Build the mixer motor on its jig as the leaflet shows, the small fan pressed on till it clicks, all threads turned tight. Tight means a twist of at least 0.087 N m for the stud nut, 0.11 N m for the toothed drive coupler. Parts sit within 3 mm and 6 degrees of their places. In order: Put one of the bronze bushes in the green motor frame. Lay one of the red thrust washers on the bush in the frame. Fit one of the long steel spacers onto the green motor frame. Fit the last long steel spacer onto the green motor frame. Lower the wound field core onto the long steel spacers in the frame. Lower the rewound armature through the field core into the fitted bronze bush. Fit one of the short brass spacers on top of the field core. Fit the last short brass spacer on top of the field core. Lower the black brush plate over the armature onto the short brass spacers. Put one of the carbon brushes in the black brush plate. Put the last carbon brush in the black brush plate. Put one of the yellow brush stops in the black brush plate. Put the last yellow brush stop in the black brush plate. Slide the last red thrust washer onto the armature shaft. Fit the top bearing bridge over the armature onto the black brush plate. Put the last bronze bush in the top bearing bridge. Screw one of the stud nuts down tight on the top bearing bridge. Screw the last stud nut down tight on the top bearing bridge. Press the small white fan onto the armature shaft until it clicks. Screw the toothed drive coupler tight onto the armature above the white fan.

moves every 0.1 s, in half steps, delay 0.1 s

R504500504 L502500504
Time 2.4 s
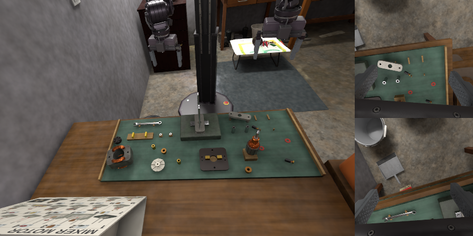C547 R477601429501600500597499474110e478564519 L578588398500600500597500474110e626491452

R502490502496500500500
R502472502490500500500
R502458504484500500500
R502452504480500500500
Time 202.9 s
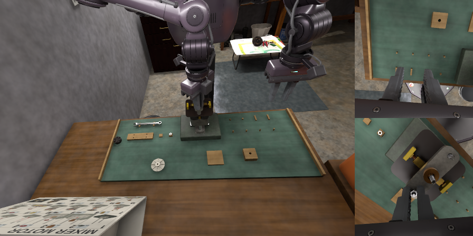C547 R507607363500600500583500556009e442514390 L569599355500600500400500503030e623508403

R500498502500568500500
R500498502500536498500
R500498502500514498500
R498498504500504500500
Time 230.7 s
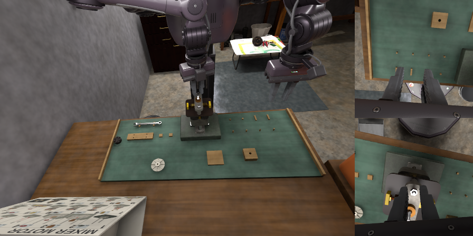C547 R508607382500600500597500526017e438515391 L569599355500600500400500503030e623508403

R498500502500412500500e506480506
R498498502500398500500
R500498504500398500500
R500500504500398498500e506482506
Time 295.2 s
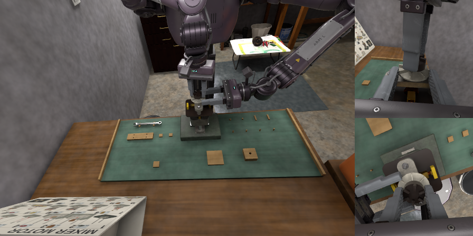C547 R507601373501600500413501550033e440504396 L510605373400508504504500600046e633552404

R498498504500602502500e502518488
R498498504502604502500
R498498504502602500500e504512492
R498498504502602500500e508496500
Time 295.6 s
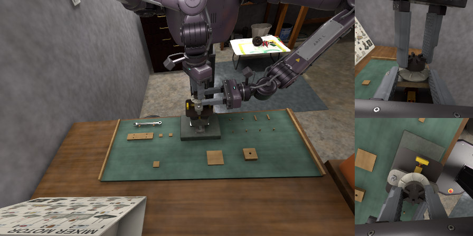C547 R507601372500600499475501597033e439508394 L510605373400508504504500600046e633552404

R500498504502602500500
R500498504502602500500e506502498
R500498504502604500500e508496500
R500498504500604500500
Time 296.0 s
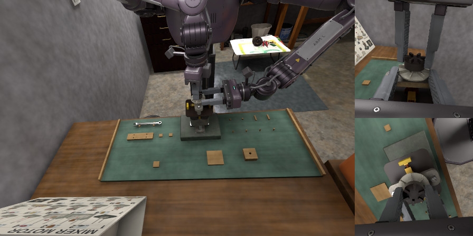C547 R507601373500600500543500590033e440508394 L510605372400508504504500600046e633552404

R500498504500602500500e498518492
R500498502500596498510e500508496
R498498502500568498508
R500498502500536500500
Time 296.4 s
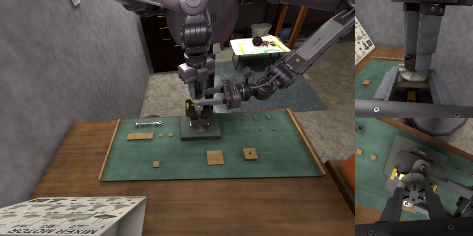C547 R507601373500600500593500538033e439509393 L510605373400508504504500600046e633552404

R500498502500516500500
hold
hold
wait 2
R496498502500456500500e504488504
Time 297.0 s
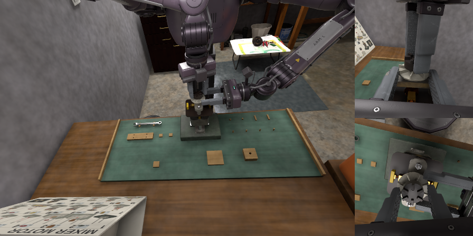C547 R507601373500600500596500527041e439510393 L510605373400508504504500600045e633552404

R496498502500412500500
R498500504500398500500e510480508
R498500504500398500500
R498498502500398500500e510480508
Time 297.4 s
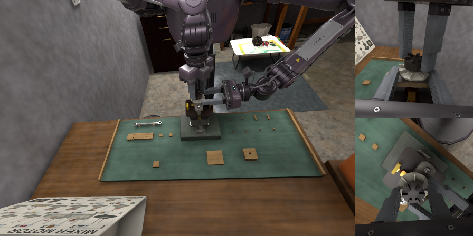C547 R507601373500600500561500579041e441505395 L510605373400508504504500600045e633552404

R498498502500396500500
R498498502500396500500e512478510
R498500502500398500500
R498498502500398500500e514478512
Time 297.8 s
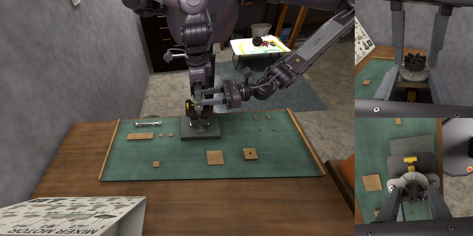C547 R507601373500600500486500599041e443501397 L510605373400508504504500600045e633552404

R496498504500398500500
R496498504500398500500
R498498502500398500500e516478512
R498500502500398500500
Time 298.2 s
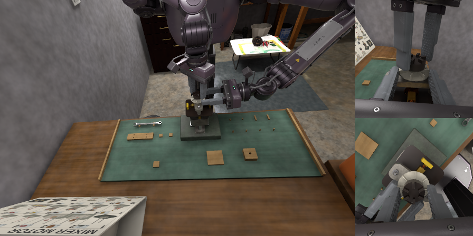C547 R507601373500600500420500559041e446495400 L510605373400508504504500600045e633552404

R498500502500398500500e518478512
R498498502500398498500
R498498502500398498500
R498498502500398500500e522478516
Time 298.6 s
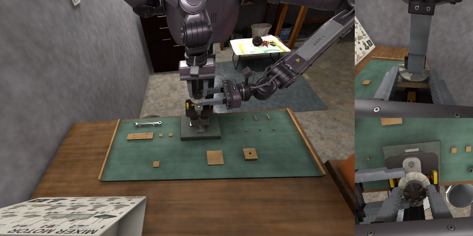C547 R507601373500600500401500484041e449491403 L510605373400508504504500600045e633552404

R498498502500398500500
R498498504500398500500
R496500504500396500500
R496498502500398500500e514492508
